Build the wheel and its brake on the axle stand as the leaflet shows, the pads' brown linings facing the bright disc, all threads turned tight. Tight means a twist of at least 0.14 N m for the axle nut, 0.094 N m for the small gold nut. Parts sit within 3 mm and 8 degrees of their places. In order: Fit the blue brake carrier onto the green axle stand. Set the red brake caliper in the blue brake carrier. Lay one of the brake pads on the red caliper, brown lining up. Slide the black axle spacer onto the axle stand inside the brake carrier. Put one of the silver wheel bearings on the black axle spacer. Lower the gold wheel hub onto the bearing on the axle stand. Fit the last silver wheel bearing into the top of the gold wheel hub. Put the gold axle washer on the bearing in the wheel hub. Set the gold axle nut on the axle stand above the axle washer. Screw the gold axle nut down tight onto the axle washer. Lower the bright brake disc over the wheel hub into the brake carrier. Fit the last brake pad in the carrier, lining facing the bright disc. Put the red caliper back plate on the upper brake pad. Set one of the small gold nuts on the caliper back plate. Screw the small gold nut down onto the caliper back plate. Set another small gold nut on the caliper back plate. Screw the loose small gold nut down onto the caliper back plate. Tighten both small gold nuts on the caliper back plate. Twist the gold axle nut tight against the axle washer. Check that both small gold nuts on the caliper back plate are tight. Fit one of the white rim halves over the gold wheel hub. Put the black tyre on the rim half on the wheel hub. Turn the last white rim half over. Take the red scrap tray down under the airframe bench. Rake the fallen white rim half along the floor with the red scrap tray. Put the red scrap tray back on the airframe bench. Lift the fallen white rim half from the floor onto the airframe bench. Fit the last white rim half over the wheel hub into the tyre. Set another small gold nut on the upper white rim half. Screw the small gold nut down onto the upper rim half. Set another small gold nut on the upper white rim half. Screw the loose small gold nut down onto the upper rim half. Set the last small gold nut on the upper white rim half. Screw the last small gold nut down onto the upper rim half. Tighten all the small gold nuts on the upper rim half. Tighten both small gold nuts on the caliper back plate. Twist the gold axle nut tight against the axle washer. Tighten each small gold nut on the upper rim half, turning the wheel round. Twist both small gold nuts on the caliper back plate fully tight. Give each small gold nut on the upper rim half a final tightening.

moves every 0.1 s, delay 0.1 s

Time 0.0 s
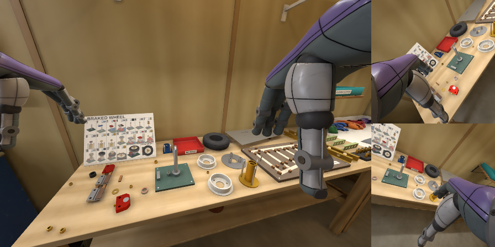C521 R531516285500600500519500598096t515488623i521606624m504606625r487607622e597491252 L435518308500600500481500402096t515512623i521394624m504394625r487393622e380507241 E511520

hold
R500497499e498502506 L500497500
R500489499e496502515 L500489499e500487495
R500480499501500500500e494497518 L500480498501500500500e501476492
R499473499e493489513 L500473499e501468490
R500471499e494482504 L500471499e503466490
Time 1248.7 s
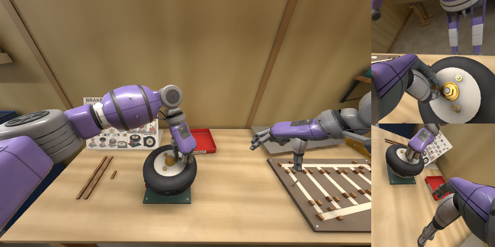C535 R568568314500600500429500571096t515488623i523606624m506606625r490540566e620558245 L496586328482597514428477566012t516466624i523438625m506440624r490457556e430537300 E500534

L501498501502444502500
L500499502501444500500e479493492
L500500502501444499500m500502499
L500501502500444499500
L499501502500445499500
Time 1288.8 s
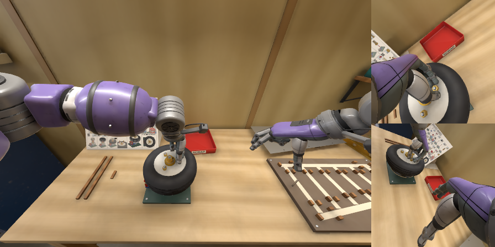C535 R568568314500600500429500571096t515488623i523606624m506606625r490540566e619558245 L496586328500597475501475403016t515469624i524439625m507437625r490460566e424519297 E500534

Li500497501m499499500
Lt500497500i500501501m500503500
L499502499499502500500t500495500i500504500m500505500
L499502499499503500500t500495500i500505500m500505500
L500502499499504500500t500495500i500505500m500506500
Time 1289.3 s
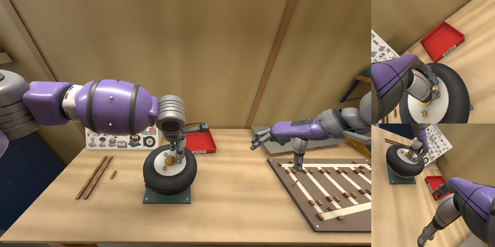C535 R568568314500600500429500571096t515488623i523606624m506606625r490540566e619558245 L496586328500597475500475403011t515466625i524441626m506440626r490460566e424517297 E500534

L501501499499505500500t499500500i500499500m500506500
L501502499499509500500i500499499m500503499
L501502499499515500500t500492498i499504499
L501501499499530500500t501486496i499507498m500504497r500500497
L501501498499546500500t502482494i499509498m499506497e488504495
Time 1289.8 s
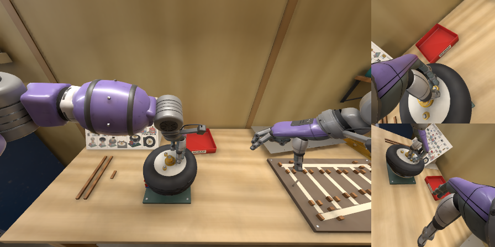C535 R568568314500600500429500571096t515488623i523606624m506606625r490540566e619558245 L496586328496597475487475404008t515466625i524443625m506444626r490460566e423518296 E500534

L501502498499555500500t501484494r500500497
L501502499500556500500t501486495i498509497m500507496r500500497
L501502499500557499500t500491497i498506497m500505497
L501502499499557499500t499493498i498505498m500504498r500500497e503514503
L500502499499557500500
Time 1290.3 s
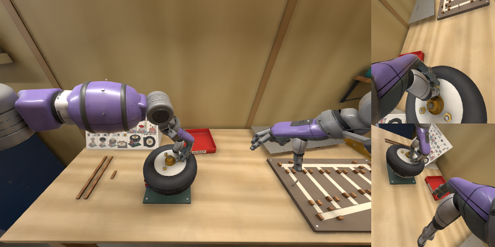C535 R568568314500600500429500571096t515488623i523606624m506606625r490540566e619558245 L496586328477596488417474451002t517461624i525444626m506445625r490460561e419522295 E500534

L500502498499558500500
L500502498499557500500t499493498m500503499r500498499e516512507
L499502499499556499500t498495498m500502499r500498500
L499502499499557500500
L498502499499556500500e525505508
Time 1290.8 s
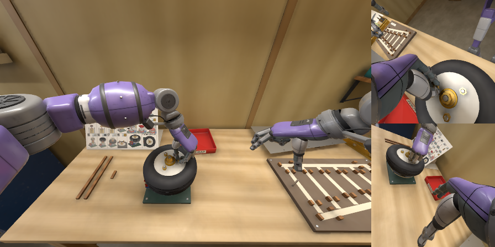C535 R568568314500600500429500571096t515488623i523606624m506606625r490540566e619558245 L496586328476596513415473544003t516462624i524443626m506445625r490458558e426529299 E500534

L498502499499557500500i499505498r500501501
L498502500499553500500
L499502500499535500500e515499504
Lm501502499r500500501
L499501501500503500500
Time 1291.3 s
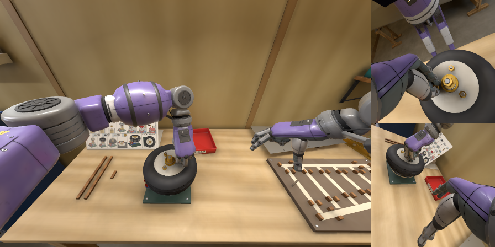C535 R568568314500600500429500571096t515488623i523606624m506606625r490540566e619558245 L496586328494597525480474594003t516462624i524443625m505445625r490459560e437530302 E500534

hold
hold
L500502501500499500500t499496499i499504499
L500502501500497500500t500499500i500501500m500501500
L500501501500493500500t500501500i500499500m500499500
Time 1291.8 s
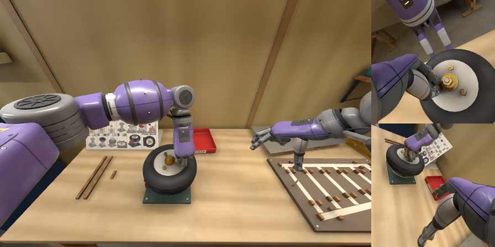C535 R568567314500600500429500571096t515488623i523606624m506606625r490540566e619558245 L496586328494596526482474595004t516462624i525443625m506444625r490459560e437529302 E500534

L499501501500488499500t500501500i500498500m500498500
L500500501500471499500t500502500i500498500m500498500
L501499501500454499500t500503500i500497500m500498500e479499494
L502499502500445499500t500504500i500495500m500496500
L501498502500443500500t500502500i499495500e476493492
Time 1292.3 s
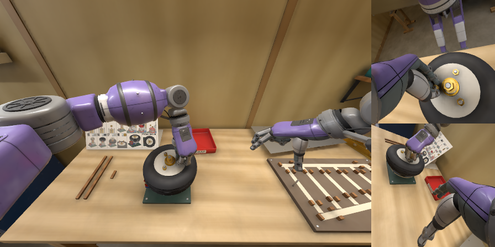C535 R568568314500600500429500571096t515488623i523606624m506606625r490540566e619558245 L496586328485596522446473580009t516465624i525441625m506441625r490459561e432529300 E500534

L501499501500443500500t500501500i500498500
L501498502500443499500t500501500i500499500m500499500r500500501e478489491
L500499502500443499500m500499500r500501503
L500500502500442499500t500502500i499500500r500501504
L500501501500442499500r500501504e491483494
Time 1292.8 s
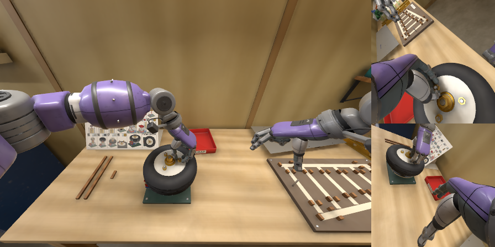C535 R568568314500600500429500571096t515488623i523606624m506606625r490540566e619558245 L496585328473596499404473496015t516467624i525437625m506438625r490459562e421525296 E500534

L499501501500442499500
L499501501500443500500
L499502501500443500500e510490503
L499502501500442500500
L499502501501446500500e517492506
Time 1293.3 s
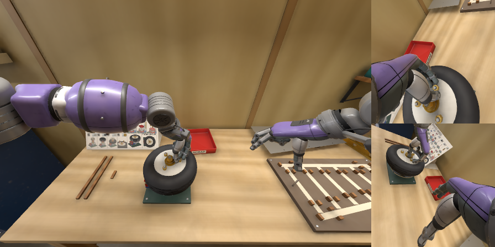C535 R568568314500600500429500571096t515488623i523606624m506606625r490540566e619558245 L496586328487596477453474416017t515469624i524437625m506437625r490460566e420518295 E500534

L499502500501465500500
L499502500500486500500
hold
hold
L500502500500501500500t500496501i500503501m500505500
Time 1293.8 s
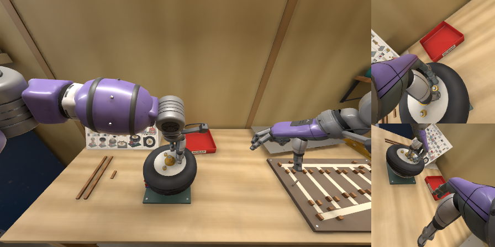C535 R568568314500600500429500571096t515488623i523606624m506606625r490540566e619558245 L496586328500597475501475403016t515469624i523439625m506437625r490460566e425516297 E500534

L500502500500503500500
L500502499499504500500t499496500i500504500m500505500
L500502499499506500500t499494500i500505500m500505500
L500501499499509500500t499499500i500505500m500501500
L501501499499514500500t500495499i500500499m500501499
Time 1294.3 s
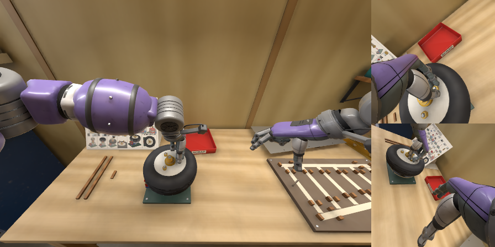C535 R568568314500600500429500571096t515488623i523606624m506606625r490540566e619558245 L496586328498597475494475403007t515465625i524444626m506443626r490460566e424516297 E500534

L501502499499530500500t500490496i499502498m500504497r500499498
L501502499499546500500t501485494i499505497m500507496r500500497e487504495
L501501499499555500500r500500497
L501501499500557500500r500500497
L501502499500557500500t499489496i498506498m499508496r500500497
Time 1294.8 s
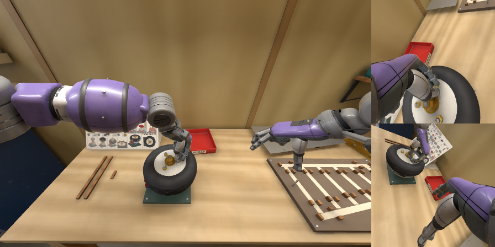C535 R568568314500600500429500571096t515488623i523606624m506606625r490540566e619558245 L496586328482596481435474429004t517462624i524444625m506442625r490460563e420518295 E500534

L500502499499557500500r500500497
L500502499499557500500e508514505
L500502499499558499500r500499497
L499501499499557499500
L499502499499557499500
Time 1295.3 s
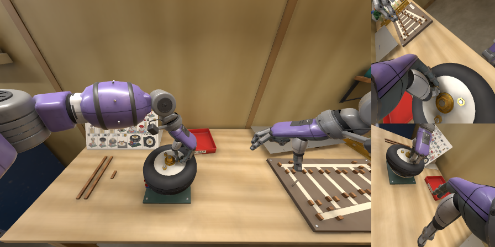C535 R568568314500600500429500571096t515488623i523606624m506606625r490540566e619558245 L496587328474596505405473517003t518461623i523444625m505443625r490459558e422525297 E500534

L499502499500556500500t495490497i499508497m500507497r500499499e523507509
L498502500500556500500
L498502500499558500500t497490497i499506498m501505498r500499499e527502508
L499502500499553500500t496492497r500499499
L499502500499534500500
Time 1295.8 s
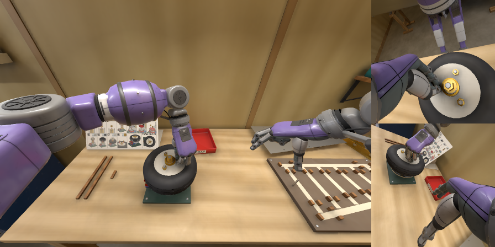C535 R568568314500600500429500571096t515488623i523606624m506606625r490540566e619558245 L496586328490596524463474589000t522458623i524443625m505444625r490458556e433529301 E500534

hold
hold
L500502501t492492497i498508497
L500502501500501500500
L500502500500504500500
L499502499500507500500
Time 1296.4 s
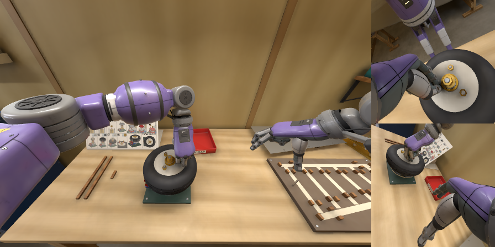C535 R568568314500600500429500571096t515488623i523606624m506606625r490540566e619558245 L496586328495597526482474595000t523458623i524443625m506446624r490457556e437529302 E500534

L499502498500508499500
L500502498500507499500
L500502499499505500500t491492497m500502499
hold
hold
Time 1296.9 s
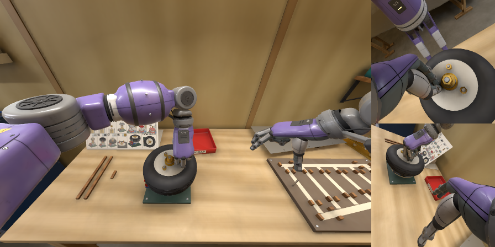C535 R568568314500600500429500571096t515488623i523606624m506606625r490540566e619558245 L496586327497596526493474596000t523459623i523444625m506447623r490457556e438529302 E500534

Lt494493497i499504498m501500500
Lt497498499i500501499m501500500
Lt500501500i500499500m500499500
Li500499500m500498500
Lt499502500i500498500m500497500
Lt499502500i500497500m500496501
L500502500t497506501i500495501m500492502r500501502
Lt494508501m500490503r500501505
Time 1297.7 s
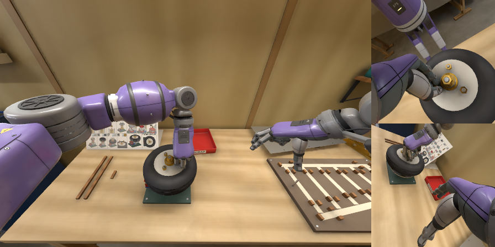C535 R568568314500600500429500571096t515488623i523606624m506606625r490540566e619558245 L496586327497597526493474596005t524462623i523441625m506445622r490457556e438529302 E500534

Lt491509501i500495501r500501505
Lt494504501i501494501m501497501r500501506
Li501493501r500501505
Li501493501r500501504
Li501493501m500499501
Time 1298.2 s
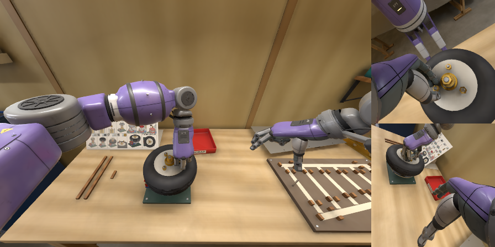C535 R568568314500600500429500571096t515488623i523606624m506606625r490540566e619558245 L496586327497597526493474596018t515471625i523439625m506437625r490459564e438529302 E500534

hold
Li501493502
L500502500500497499500
L501500500500479499500i502494502m500498501e491498498
L502499501500460499500
L502499501500450500500m500499500
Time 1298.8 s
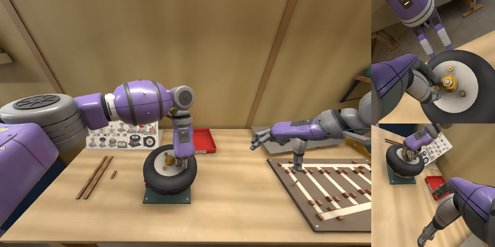C535 R568568314500600500429500571096t515488623i523606624m506606625r490540566e619558245 L496586327493597525475474593020t515470625i524436625m506435626r490460566e437529302 E500534

L502500501500447500500m500501500e476497493
L502500501501447499500i500497501
L502500502501447499500
L501501502500446499500i499498500m500500499e478491491
L501501502500448499500i499499500
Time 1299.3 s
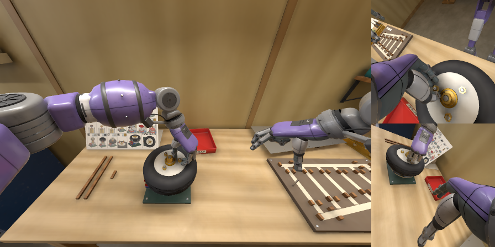C535 R568568314500600500429500571096t515488623i523606624m506606625r490540566e619558245 L496586327475596510410473535021t515470625i525434626m506436626r490460566e426527298 E500534

L500501502500447499500
L499501501500448499500i500501500e488484493
L499501502500446500500
L499501502500447500500
L499502502500447500500
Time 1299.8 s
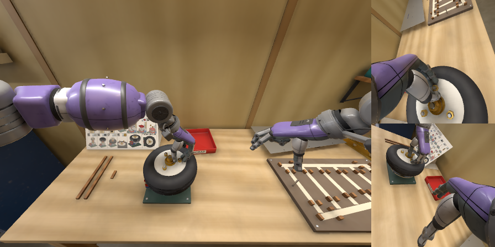C535 R568568314500600500429500571096t515488623i523606624m506606625r490540566e619558245 L496586327478596486419473448020t515470625i524435626m506436625r490460566e419520295 E500534

L499503501501450500500i500499500
L500504501501468500500i500499500e506494502
L500503500500487500500e504495501
L499502500
hold
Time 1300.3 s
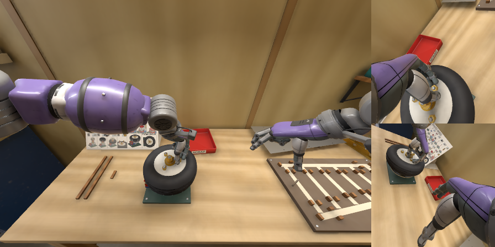C535 R568568314500600500429500571096t515488623i523606624m506606625r490540566e619558245 L496586327489597477460475412018t515470625i523438625m506436625r490460566e421516295 E500534

L499502500i500496501
L498502500499498500500
L497502501499496500500
Li501496501
hold
Li501495501
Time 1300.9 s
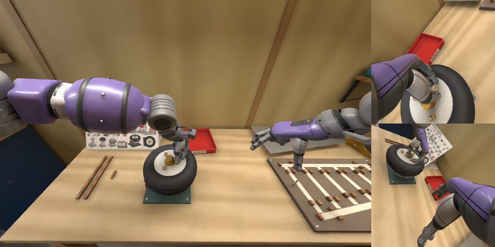C535 R568568314500600500429500571096t515488623i523606624m506606625r490540566e619558245 L496586328490597477463475411019t515470625i523437625m506436625r490460566e421515295 E500534

Li501495502
Lt500496499i500499501m500502500
Lt500494500i500503501m500504501
Li500504500m500504500
Lt500496500i500505500m500505500
Lt500495500i500501500m500506500
Lt500495500
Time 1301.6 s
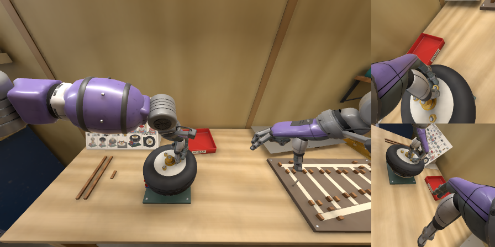C535 R568568314500600500429500571096t515488623i523606624m506606625r490540566e619558245 L496586328490597477463475411009t515464625i524441626m506441625r490460566e421515295 E500534

Lt500500499i500499500
Lt501494498i499504499m500502498
Lt501489496i499507498m500505497r500500497
Lt501487496i499507498m499506497
Lt501490497i499505499m499505498r500500497
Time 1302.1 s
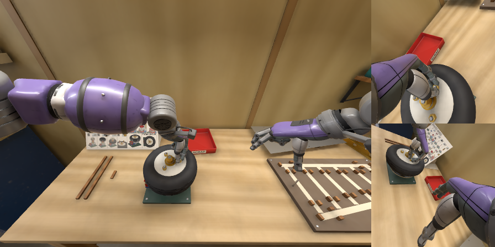C535 R568568314500600500429500571096t515488623i523606624m506606625r490540566e619558245 L496586328490597476463475411002t515461624i523443625m506444625r490460565e421516295 E500534

Lt502489496i499505498m500506497r500500497
Lt502488496i498506498m500507497
Lr500500497
Li498507497r500499497
Li499507498
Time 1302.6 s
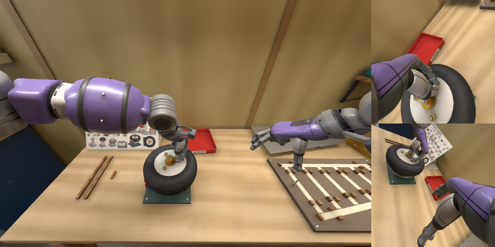C535 R568568314500600500429500571096t515488623i523606624m506606625r490540566e619558245 L496586328490597476463474411001t515460624i523443625m506445625r490460560e421516295 E500534

Lt503485494i499509497m500508496r500499498
L500501500500505500500t504477489i497513495m500511494r500499498
L501502500500512501500t504476489m500512494
L501502500499523500500r500499499
L501502499499532500500t503476489
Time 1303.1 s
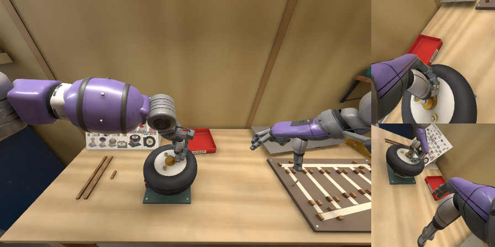C535 R568568314500600500429500571096t515488623i523606624m506606625r490540566e619558245 L496586328488597478456475414000t515459624i524443626m507445625r490458556e420516295 E500534

L501502498499538500500
L502502498499539500500t502475488i498515494m499503498e499509501
L501502499499525500500i498516493m500497501
hold
L501502500500502500500t502478489i496512495m500502499
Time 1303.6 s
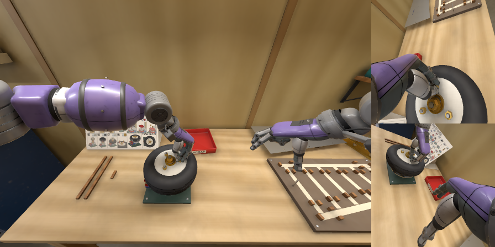C535 R568568314500600500429500571096t515488623i523606624m506606625r490540566e619558245 L496586328477597487417474450000t516457623i525445625m506454620r490457556e419519295 E500534

hold
L501503502500499500500
L500504503500492500500
L500504503500485500500t501485494i499505498m500499502
L500504503500488500500t500490496i499503499m500496503r500500501
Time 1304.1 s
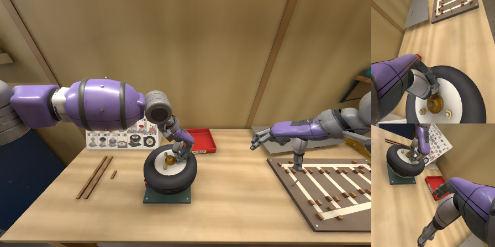C535 R568568314500600500429500571096t515488623i523606624m506606625r490540566e620558245 L496586328478597487418474448000t517455622i523449623m506456619r490457556e419519295 E500534

L500504502500495500500t500492497i499502499m500495503r500501502
Lt500491497i499503499m500495503
Lt500489496m500496503r500501502
Li499504499
Lt500495498i500499500m501493504r500500502
Lt499507501i501493501m501486505r500501505
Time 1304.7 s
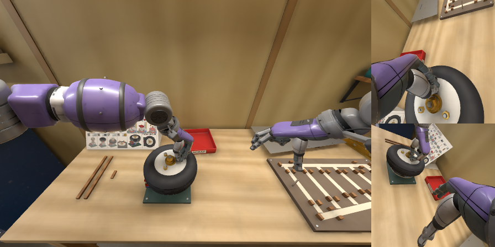C535 R568568314500600500429500571096t515488623i523606624m506606625r490540566e619558245 L496586328480597485425474440000t517455623i523449624m505456620r490458559e418519295 E500534

Lt498514502i501488502m501483505r500501506
Lt498514502i501487502m501481506r500501505
Li501487502m501478507
Li500488502m501476508
Li499495501m501477508r500500501
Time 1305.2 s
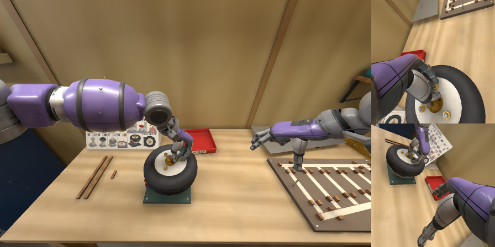C535 R568568314500600500429500571096t515488623i523606624m506606625r490540566e620558245 L496586328480597485425475439014t515470625i524435625m506446620r490460565e418519295 E500534

Li500501500m501477508
Li500503500m501477508
Li500504500m501476509
L501505500i500502500m501475509
Lm501474509
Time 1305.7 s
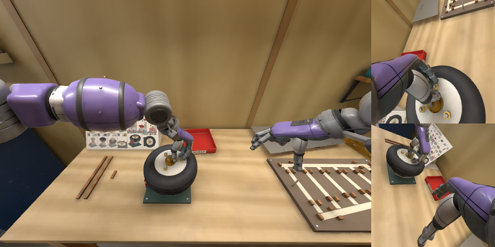C535 R568568314500600500429500571096t515488623i523606624m506606625r490540566e620558245 L496585328480597485425475439017t515470625i524436626m506442621r490460566e418518295 E500534

L501506500499497500500m501473509
L502504502499481500500m502472509e506495502
L502503503499463500500m502471508e510491503
L501506503499453500500m501471508
L499507502499455500500m500492502
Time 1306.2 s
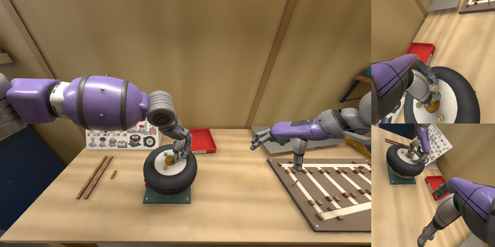C535 R568568314500600500429500571096t515488623i523606624m506606625r490540566e619558245 L497585328486597479449475418024t515470625i524436626m507427628r490460566e420516295 E500534

L498508502499470500500m500496501e510498504
L497508501499488501500m499499501
Lm499499501
L497506498m499499501
Lt500497500i500504500m499503500
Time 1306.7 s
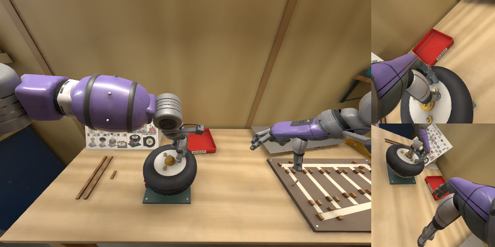C535 R568568314500600500429500571096t515488623i523606624m506606625r490540566e619558245 L497585329495597476481476405023t515470625i524436626m507430627r490460566e424514296 E500534

Lt500495500i500506500m499507499
Lt500495500i500506500m500507499
Lt500495500i500506500m500506500
Lt500495500i500506500m500505500
Lt500500499i500506500m500505500
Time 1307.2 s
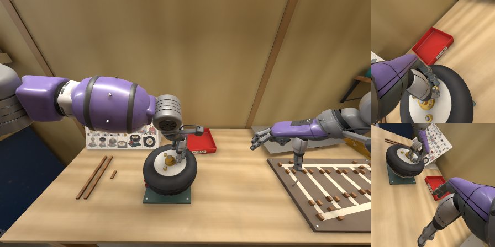C535 R568568314500600500429500571096t515488623i523606624m506606625r490540566e619558245 L497586329494597476481475405008t515465625i524445626m506440626r490460566e424514296 E500534

Lt500501499m500506499
Lt500493498i499502499m500502499
Lt501487497i499503498m500503498r500500498
Lt501487497r500500497
Lt501491497r500500497
